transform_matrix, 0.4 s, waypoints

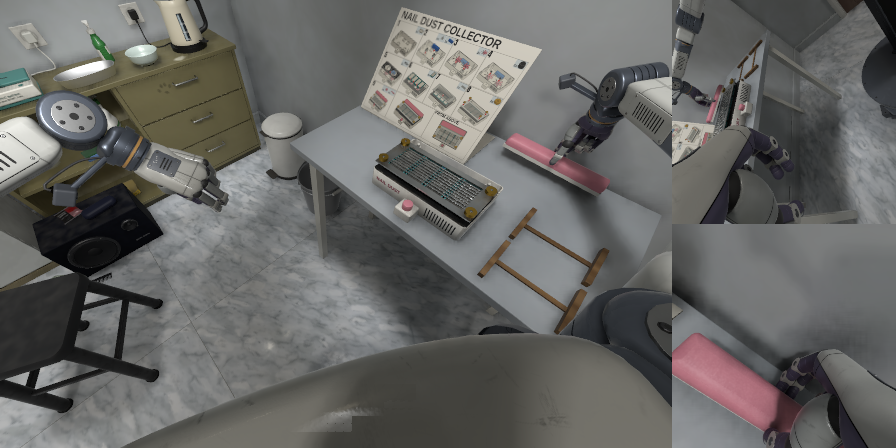R 473 -757 56, -10 22 -97, 42 -88 -24, 39, tips 15 21 124, 23 74 125, 6 74 125, -9 41 57, -21 40 52. L 533 129 112, 26 -15 -95, 53 85 1, 31, tips 15 -24 124, 24 -70 126, 6 -70 125, -10 -40 66, -21 -39 59. Base. Head -17 54. Camera 120 -22 521, 56 -17 -81, -30 -96 0
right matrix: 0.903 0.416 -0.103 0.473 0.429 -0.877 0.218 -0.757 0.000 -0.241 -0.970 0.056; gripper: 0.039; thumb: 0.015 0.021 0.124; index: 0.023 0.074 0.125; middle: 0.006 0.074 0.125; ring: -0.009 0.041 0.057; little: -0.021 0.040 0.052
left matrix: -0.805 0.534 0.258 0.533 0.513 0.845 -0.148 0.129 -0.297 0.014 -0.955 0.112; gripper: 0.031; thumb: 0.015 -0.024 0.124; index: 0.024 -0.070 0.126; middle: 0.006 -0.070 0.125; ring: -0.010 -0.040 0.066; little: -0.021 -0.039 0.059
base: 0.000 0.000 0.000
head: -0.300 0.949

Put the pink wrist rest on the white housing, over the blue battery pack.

right matrix: 0.901 0.421 -0.104 0.459 0.433 -0.875 0.217 -0.710 0.000 -0.240 -0.971 0.133; gripper: 0.024; thumb: 0.016 0.040 0.120; index: 0.023 0.065 0.123; middle: 0.006 0.064 0.123; ring: -0.010 0.042 0.056; little: -0.021 0.041 0.051
left matrix: -0.805 0.534 0.259 0.532 0.513 0.845 -0.148 0.129 -0.298 0.013 -0.954 0.113; thumb: 0.016 -0.024 0.124; index: 0.023 -0.071 0.126; middle: 0.007 -0.069 0.125
head: -0.298 0.949
